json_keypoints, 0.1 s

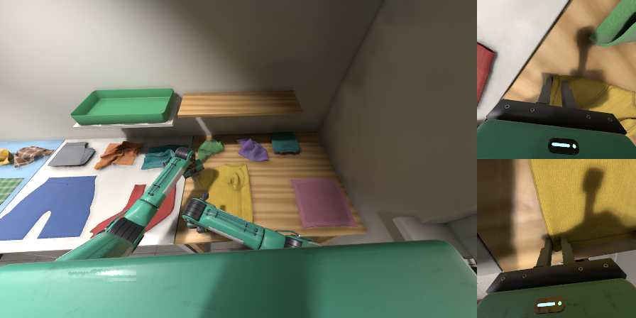R 345 132 14, 0 -5 -100, 0 -100 5, 20. L 616 208 13, 3 -5 -100, 50 -86 6, 20. Base. Head -3 52. Camera 129 -3 791, 62 -3 -78, -5 -100 0
{"right": {"points": [345.4, 138.4, 133.4, 345.0, 152.2, 12.6, 345.1, 112.6, 14.5]}, "left": {"points": [612.7, 214.5, 133.1, 626.5, 190.7, 14.5, 606.3, 225.4, 12.1]}, "base": [0.0, 0.0, 0.000], "head": [-0.051, 0.900]}

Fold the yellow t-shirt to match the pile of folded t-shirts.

{"right": {"points": [345.7, 135.3, 130.7, 345.6, 148.0, 10.0, 345.7, 112.4, 11.5]}, "left": {"points": [613.7, 213.1, 130.0, 626.0, 191.7, 11.3, 608.3, 222.0, 9.1]}, "base": [-0.1, 0.2, 0.000]}
